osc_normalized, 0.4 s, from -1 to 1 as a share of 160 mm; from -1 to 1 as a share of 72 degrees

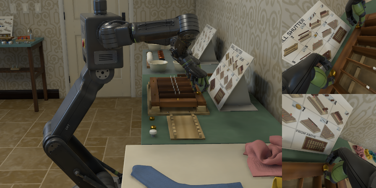R 484 -140 78, 2 -2 -100, 72 -69 3, 26, tips 14 26 124, 24 67 125, 6 67 125, -10 41 60, -22 41 55. L 549 111 78, 1 -1 -100, -72 70 -1, 27, tips 15 -26 125, 24 -68 126, 6 -68 125, -10 -40 62, -22 -39 56. Base. Camera -208 -1700 588, 23 93 -30, 97 -25 -2

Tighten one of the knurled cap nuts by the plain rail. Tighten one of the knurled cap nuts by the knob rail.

[-0.006, 0.009, -0.010, 0.000, 0.006, 0.525, 0.45, 0.000, 0.000, 0.000, 0.000, 0.000, 0.000, 0.000, 0.000, 0.000, 0.001, -0.005, 0.025, -0.002, 0.000, 0.010, -0.012, 0.008, -0.005, -0.003, 0.005, 0.524, 0.45, 0.000, 0.000, 0.000, 0.000, 0.000, 0.000, 0.000, 0.000, 0.000, 0.001, 0.002, 0.018, -0.002, -0.002, 0.016, 0.000, 0.000, 0.000]
